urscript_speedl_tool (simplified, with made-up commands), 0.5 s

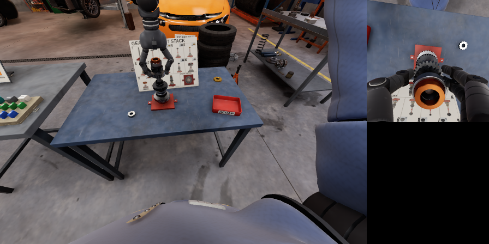R -130 316 589, -2 100 -1, -99 -2 -17, 62, tips 0 -43 176, 15 41 178, -15 42 178. Base. Camera 525, 0 77 63, 100 0 0

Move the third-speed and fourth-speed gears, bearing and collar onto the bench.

speedl(in_tool([0.026, 0.007, -0.170, 0.00, 0.00, 0.00]), a=5)
rq_move(177)
set_thumb([0.000, 0.000, 0.000])
set_index([0.000, 0.000, 0.000])
set_middle([0.000, 0.000, 0.000])
set_base([0.000, 0.000, 0.000])
